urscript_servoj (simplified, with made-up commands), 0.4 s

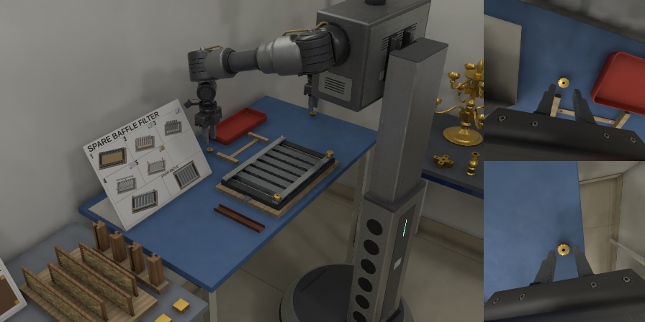R joints 79 36 -124 93 -49 -11 -44, 471 -308 894, 0 0 -100, 17 -99 0, 33. L joints 74 20 -106 65 -65 -5 -35, 574 216 915, -1 0 -100, 15 -99 0, 33. Torso joints 927. Base. Camera -759 1388 1949, 59 -60 -54, -72 -70 -1
right: servoj([1.3766, 0.6277, -2.1720, 1.6254, -0.8601, -0.1943, -0.7654])
right: rq_move(178)
left: servoj([1.2913, 0.3416, -1.8458, 1.1384, -1.1300, -0.0824, -0.6049])
left: rq_move(178)
set_torso([0.927])
set_base([0.000, 0.000, 0.0000])

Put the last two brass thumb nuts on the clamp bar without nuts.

right: servoj([1.3773, 0.6290, -2.1716, 1.6293, -0.8597, -0.1983, -0.7627])
left: servoj([1.2545, 0.3147, -1.8581, 1.0661, -1.0918, -0.0866, -0.6219])
set_base([0.000, 0.000, -0.0002])
